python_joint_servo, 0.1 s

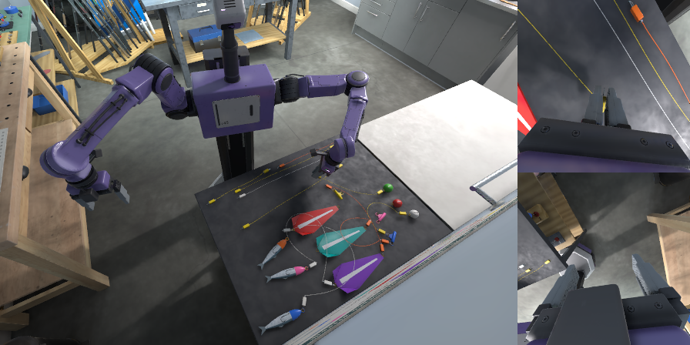R joints 151 -2 -42 81 49 -94 -14, 488 -469 273, 0 0 -100, 0 -100 0, 94. L joints 132 79 40 118 85 92 -116, 391 299 53, -16 -29 -94, -87 50 -1, 11. Torso joints 686. Base. Camera 952 -101 934, -57 14 -81, 23 97 1
right.servo_j([2.627, -0.039, -0.729, 1.413, 0.859, -1.634, -0.238])
right.gripper.move(0.094)
left.servo_j([2.303, 1.380, 0.692, 2.063, 1.482, 1.607, -2.024])
left.gripper.move(0.011)
torso.move(0.686)
base.move(0.000, 0.000, 0.000)

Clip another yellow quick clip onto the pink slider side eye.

right.servo_j([2.626, -0.039, -0.729, 1.411, 0.859, -1.634, -0.237])
left.servo_j([2.395, 1.491, 0.734, 1.999, 1.430, 1.654, -1.646])
left.gripper.move(0.000)
